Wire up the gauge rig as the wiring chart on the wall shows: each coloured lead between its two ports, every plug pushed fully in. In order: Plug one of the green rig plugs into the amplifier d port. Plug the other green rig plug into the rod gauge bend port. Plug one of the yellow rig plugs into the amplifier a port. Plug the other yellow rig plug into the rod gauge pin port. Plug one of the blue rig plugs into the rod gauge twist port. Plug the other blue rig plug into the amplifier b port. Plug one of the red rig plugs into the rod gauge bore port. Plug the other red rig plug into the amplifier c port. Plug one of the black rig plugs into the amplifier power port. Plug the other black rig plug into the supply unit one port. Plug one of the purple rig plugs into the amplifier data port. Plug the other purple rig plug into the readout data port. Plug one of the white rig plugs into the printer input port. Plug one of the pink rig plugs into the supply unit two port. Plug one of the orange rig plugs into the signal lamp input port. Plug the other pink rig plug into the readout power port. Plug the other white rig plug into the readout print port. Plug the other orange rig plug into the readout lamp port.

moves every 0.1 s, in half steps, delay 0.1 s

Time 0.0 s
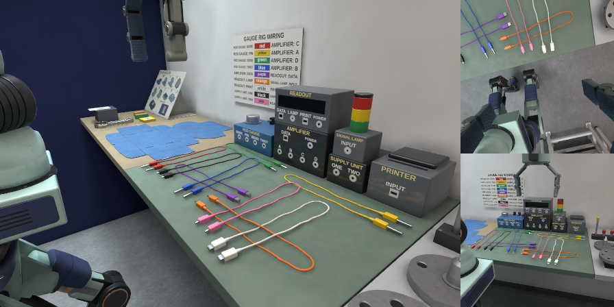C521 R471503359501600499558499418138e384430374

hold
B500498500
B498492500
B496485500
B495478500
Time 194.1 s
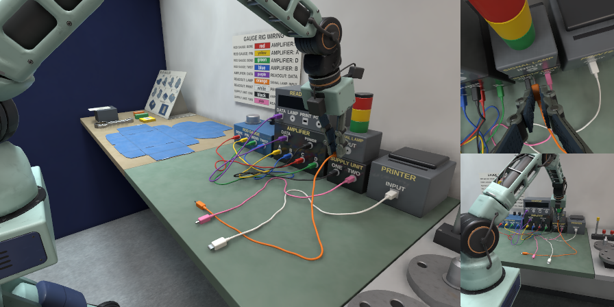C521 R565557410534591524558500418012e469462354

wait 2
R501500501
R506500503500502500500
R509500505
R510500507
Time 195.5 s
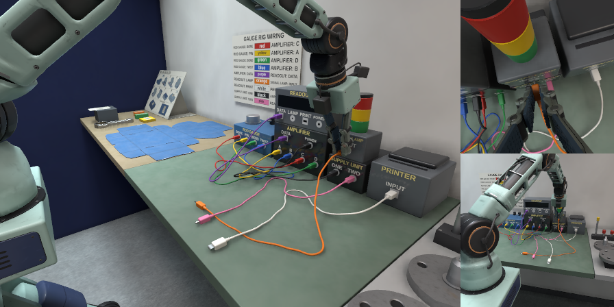C521 R569557412533591524557500418012e473467358

R514502508
R517502511
R519502512
R517502511
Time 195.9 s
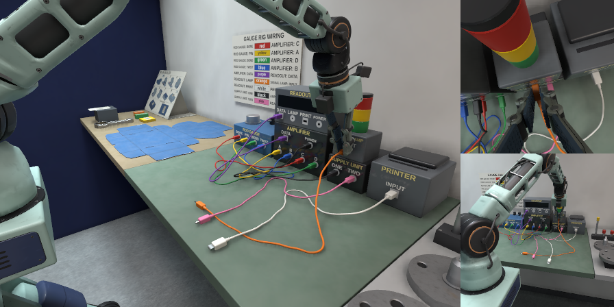C521 R571557413532592523557500418012e474469359

R522502515
R526502516501502496500
R504504501501500496500
R503502500
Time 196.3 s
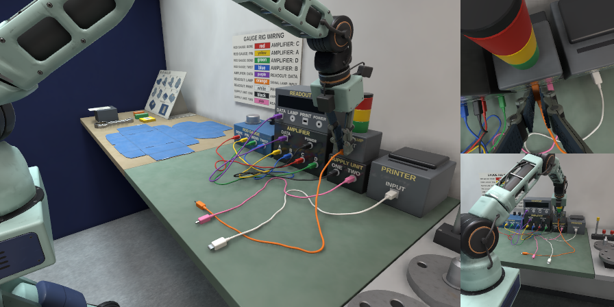C521 R571557413531592522557500418012e474469359

hold
hold
hold
hold
R501500501503502497500
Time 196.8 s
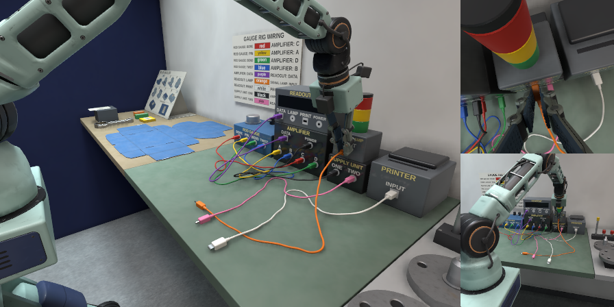C521 R571558413533592523558500418012e473469359

R500500500
hold
hold
R500498500500500500516
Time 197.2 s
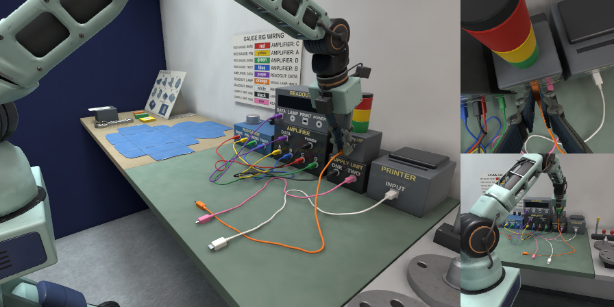C521 R571558413534591524557500418012e473468358

hold
hold
hold
hold
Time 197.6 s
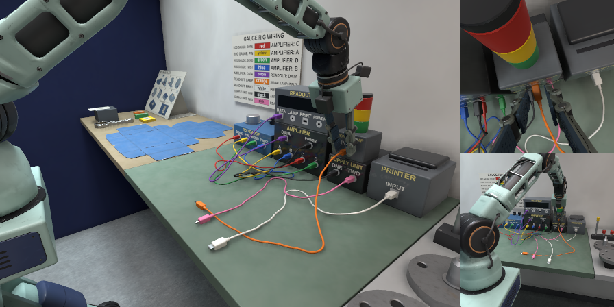C521 R571557413534591524557500418028e473468358

hold
R494496494
R486486489
R476472482500502500500
R466466478500504500500
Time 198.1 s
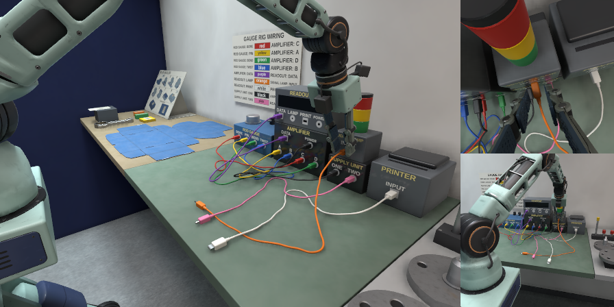C521 R569556412534591524557500418028e470464356

R456470477500514500500
R444480477499534501500
R436494477499554501500
R429504479497572500500
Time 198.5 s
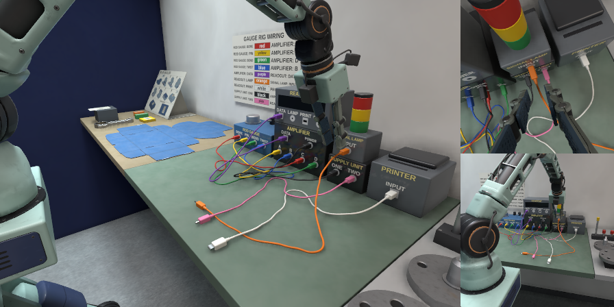C521 R558550407538591518541500409028e458452359

R426510479497582500500
R425512480497584500500
R425512478496588502500
R426512479496590502500e466502559
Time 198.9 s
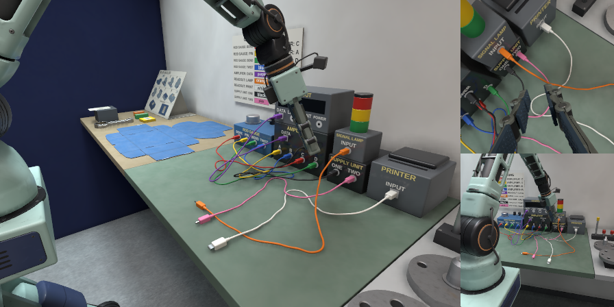C521 R544552403542591497490501400028e446446371

R429512479497588500500
R429514476497588500500
R429514479497588503500
R430512480497588503500
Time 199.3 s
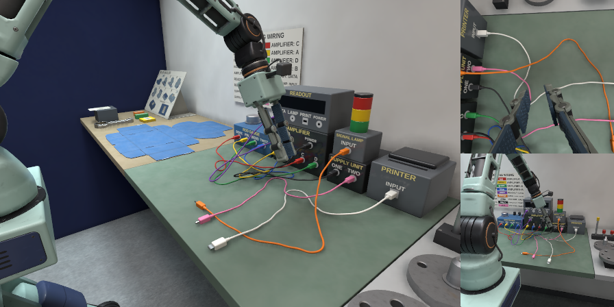C521 R526555398529591470426501433028e439448384

R430512477496588502500
R432512476497586500500
R430514475499588501500
R430514475499586501500
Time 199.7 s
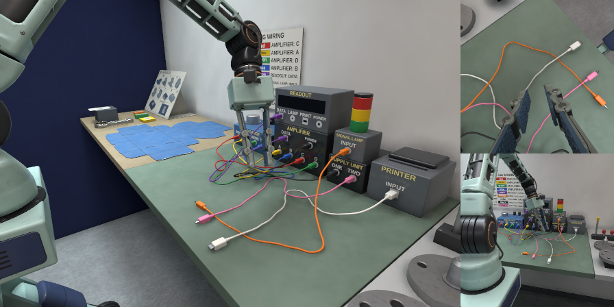C521 R511557393504591458400501492028e440451389

R429520473499588501500
R427528472499588501500
R431540470499580501500
R437550473500570503500
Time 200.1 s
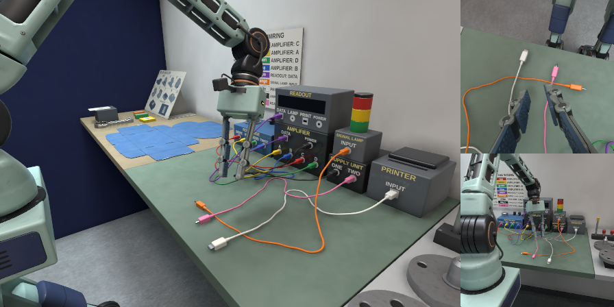C521 R496563387478591464416501555028e442452389

R451548478500554500500e517504488
R467538485500536500500
R481522493500518500500
R494510497500508500500
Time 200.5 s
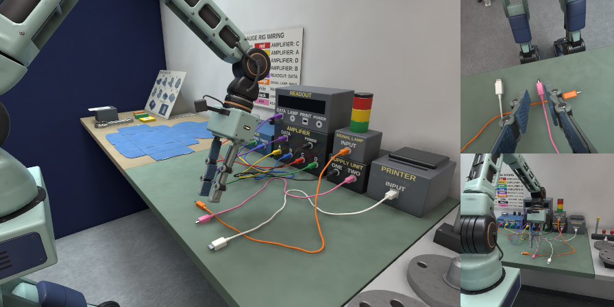C521 R486571383467591474439501580028e444452387

R499502499
hold
hold
R500510500501498499500
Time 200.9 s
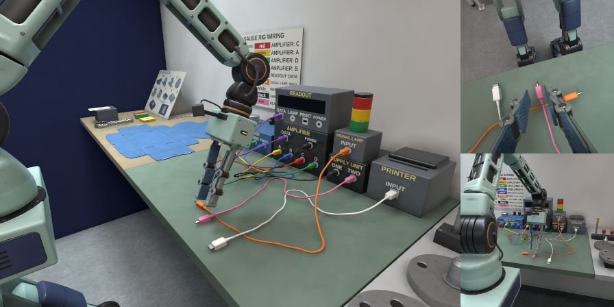C521 R486573382466591475443501582028e444453387

R499524499503496497500
R499536499504496496500
R499542499
R499536499
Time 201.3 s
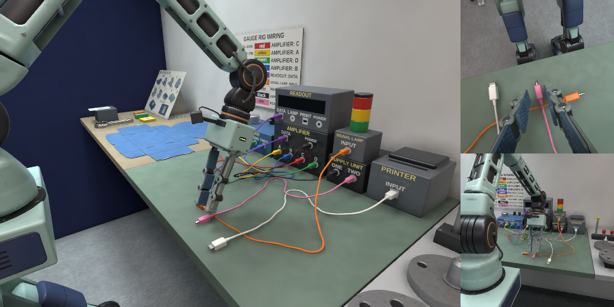C521 R485577382468592476441500581028e445453388

R500524500501498499500
R500512500
hold
hold
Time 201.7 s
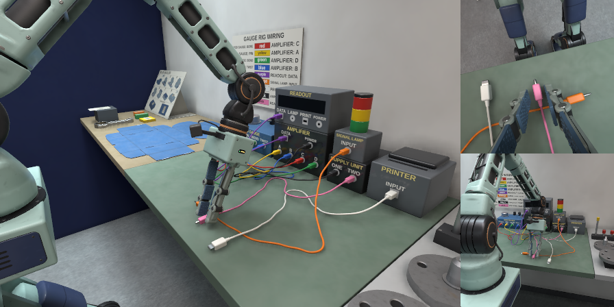C521 R485583382469592477440500580028e447456389

R500500500500500500472
hold
hold
hold
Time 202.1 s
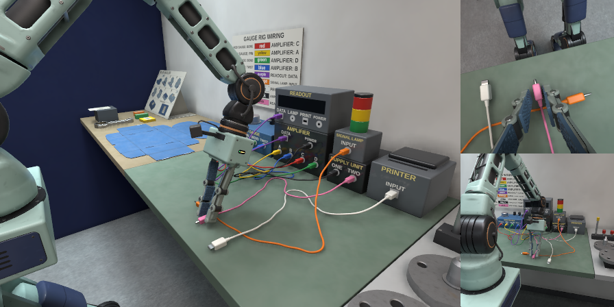C521 R485583382469592477440500580013e447456389

hold
hold
R501496501
R501482501
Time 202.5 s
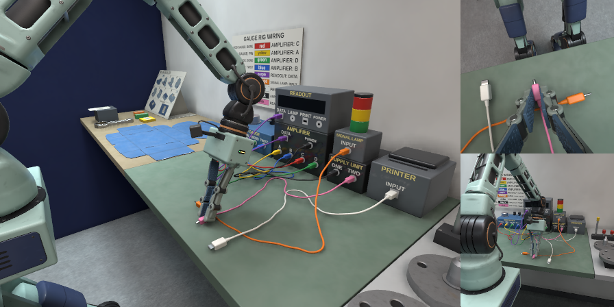C521 R485583382469592477440500580012e447456389

R500468500
R500464500
R500468500
R500480500
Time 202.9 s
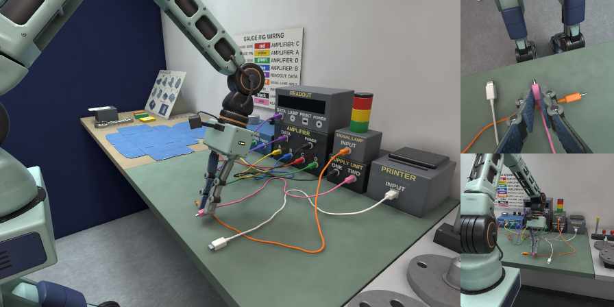C521 R485578382469592477440500580012e444453388

hold
hold
hold
R506486506500490500500
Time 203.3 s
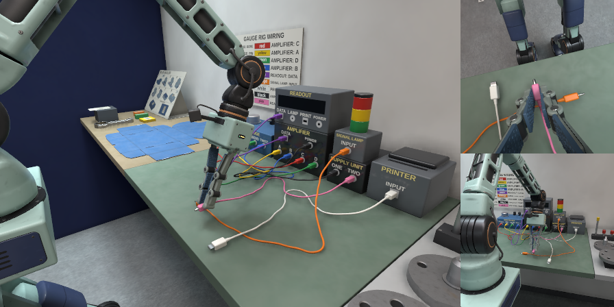C521 R485575382469592477440500580012e443452387

R512468511500476500500
R522448518500458500500
R530436526500442500500
R543436536500428500500
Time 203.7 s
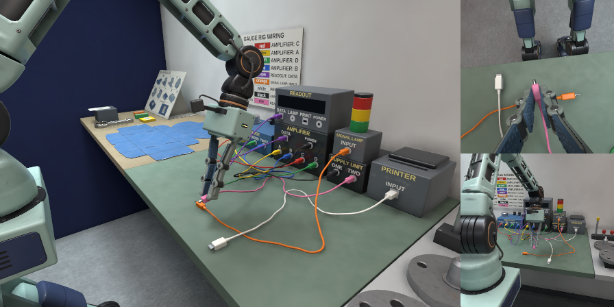C521 R489567385475592470423500564012e438449386

R550448543500420500500
R558460547500414500500
R559470548500414500500
R560474547500416500500
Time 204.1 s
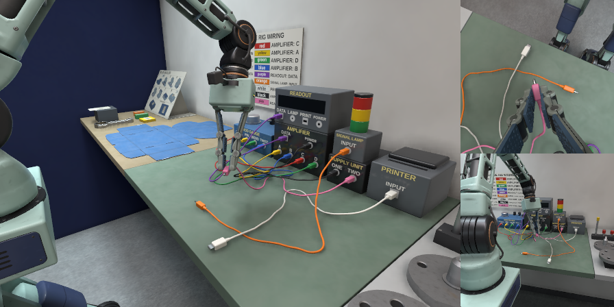C521 R500556394497592461400500508012e435447387

R560474544501418499500
R560472544501416499500
R559472543501416499500
R560474544501414499500
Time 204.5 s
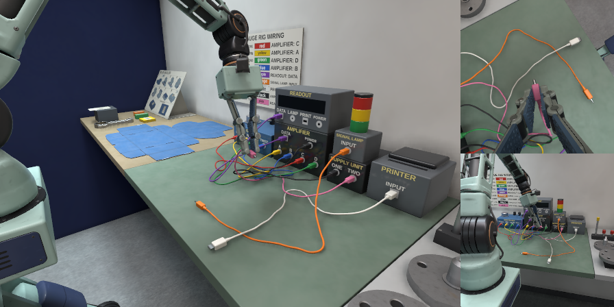C521 R513550404520592466415499447012e434445385

R562474543501416499500
R560472541501416499500
R563472541503416500500
R563472541503416500500
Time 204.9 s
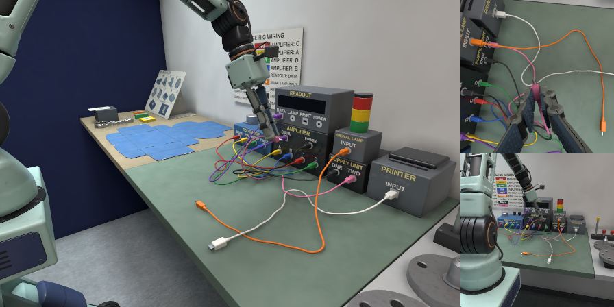C521 R527544413537592485463499407012e436443378

R566474541504416498500
R566478541504416498500
R569484541503418500500
R566504538501430499500e576536464
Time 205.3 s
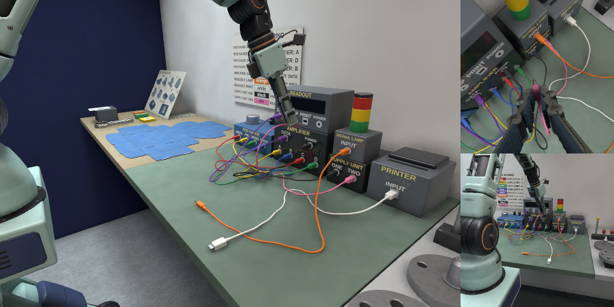C521 R541538422539592510525500403012e446446370

R556526534504448498500
R539532526504468498500
R523528516501482499500
R511516508
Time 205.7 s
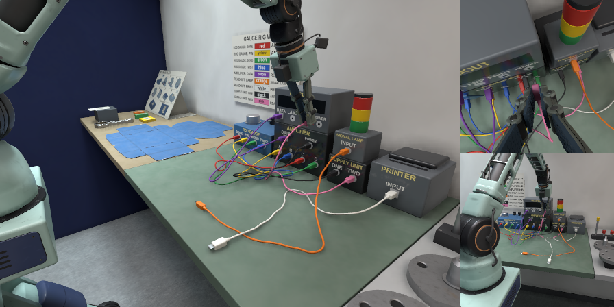C521 R552543429534591523556500417012e458454367

R503506503
hold
hold
R500502500
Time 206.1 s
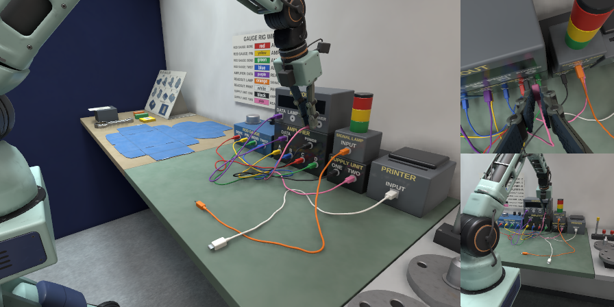C521 R552544429534591524557500418012e459455367

hold
R501500501
R503500503
R503500506501498501500
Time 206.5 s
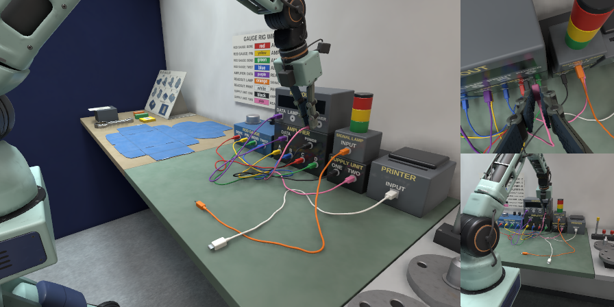C521 R553544430534591523557500418012e459455367

R504500507
R506500506
R507500507499500501500
R507500507
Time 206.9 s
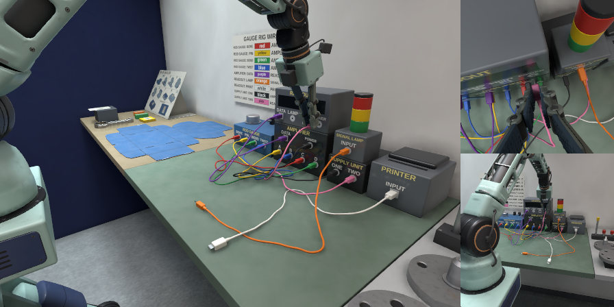C521 R554544431532591524558501419012e461457368

R509500505
R509500505
R509500505
R510502507
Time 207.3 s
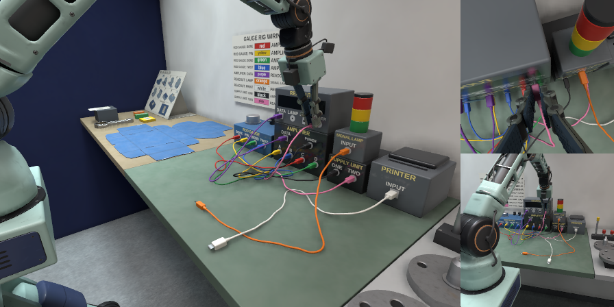C521 R556544432532592524558501419012e462458369

R511502508
R514502511
R516502512
R516502512
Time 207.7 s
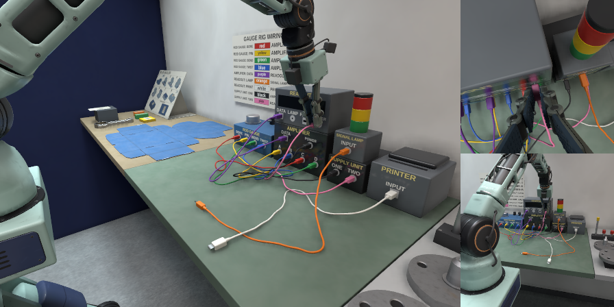C521 R557544433531592523558501419012e464461371

R516502512
R519502515
R524502518
R503504503503500497500
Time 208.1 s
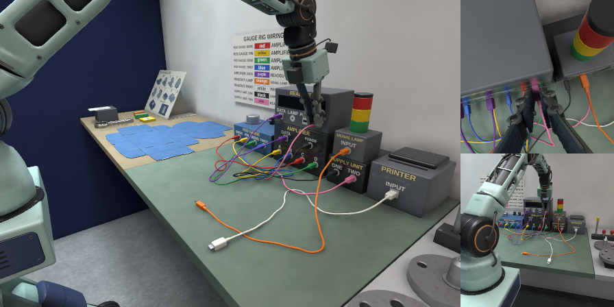C521 R557544433530593522558501418012e465462372

hold
hold
hold
hold
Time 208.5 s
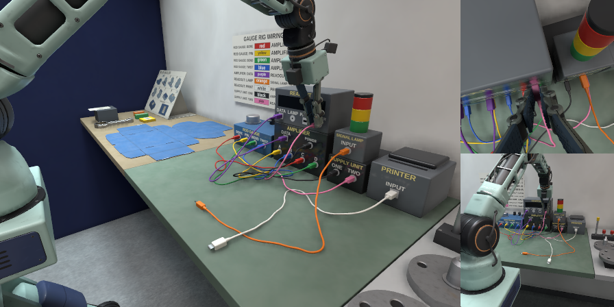C521 R557544433531592523558501418012e464460371

hold
R501502501501500496500
R500502500
R500500500
hold
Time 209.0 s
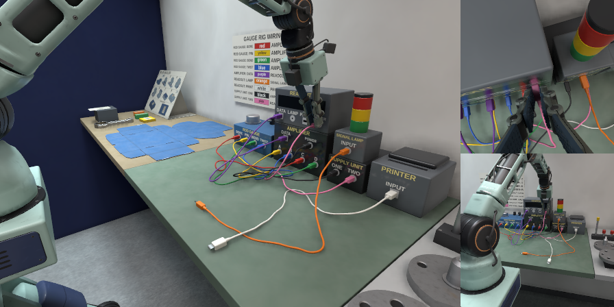C521 R557544433533591524558500418012e463459370

hold
R500500500500500500516
hold
hold
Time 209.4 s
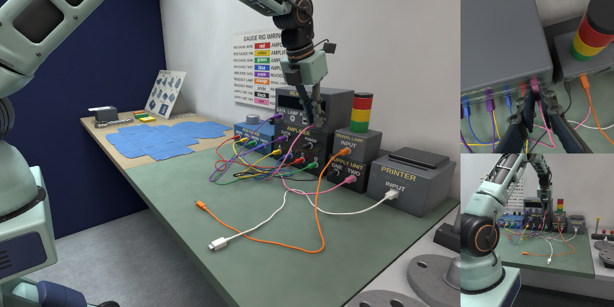C521 R557544433533591524558500418015e463459370

hold
hold
hold
R494496497
R486486492
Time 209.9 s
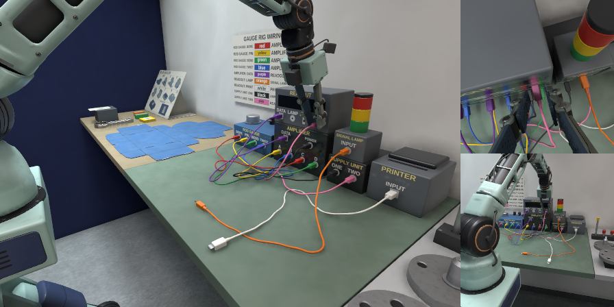C521 R557544433533591524558500418028e463459370

R477474484
R470468477
R463472470499512501500
R457482464499530501500
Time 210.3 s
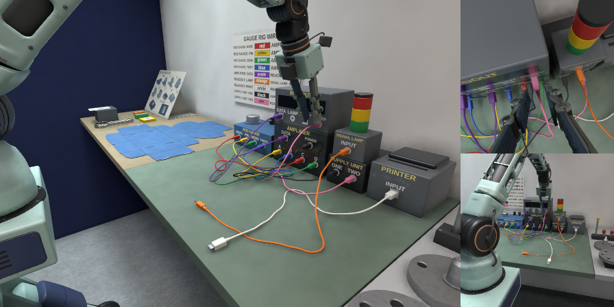C521 R553540430533591524558500418028e458454367

R454496459499548501500
R452512452499564501500
R452522449497574500500
R449524446497580500500
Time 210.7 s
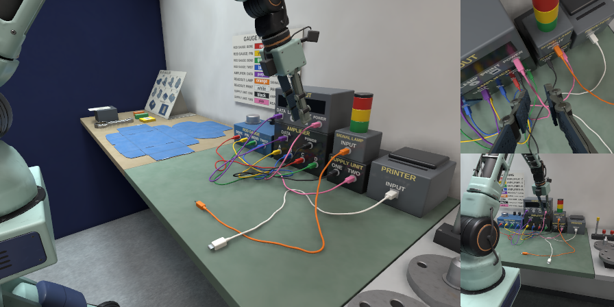C521 R541539419539591509520501402028e443444371

R451524447497582500500
R451524444497584500500
R452524443496584502500
R454524444496584502500
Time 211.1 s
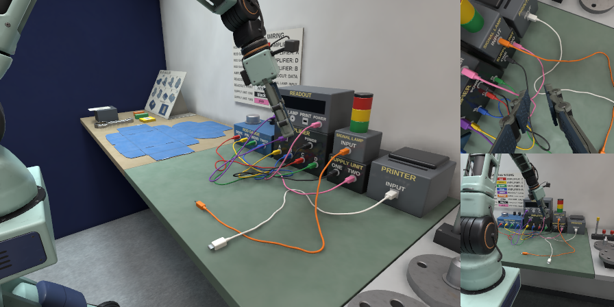C521 R532543409539591488468501405028e437443377

R454526444497584500500
R454526444497584500500e512516522
R453526442496584502500
R458524443499582501500
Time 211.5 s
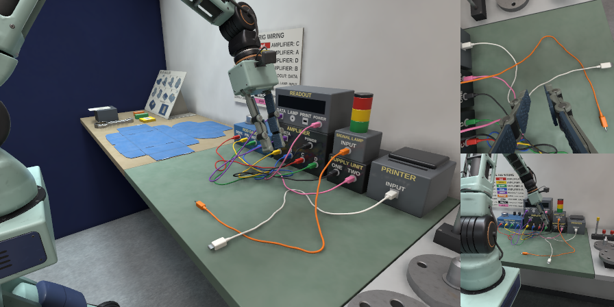C521 R521549397524591467418500442028e436446383

R456524442499582501500
R455522440499582501500
R458526440497582500500
R458526440497582500500
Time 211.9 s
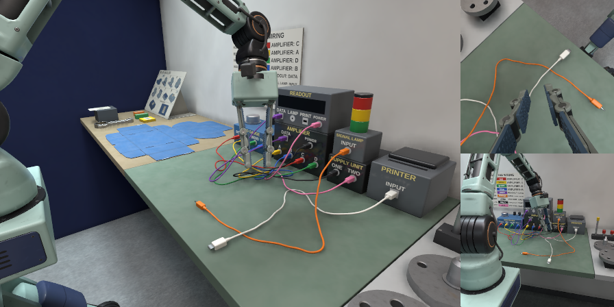C521 R511555383496591459400500508028e441450385

R455532437497582503500
R455540437499580501500
R458548440499572501500
R462552447499562501500
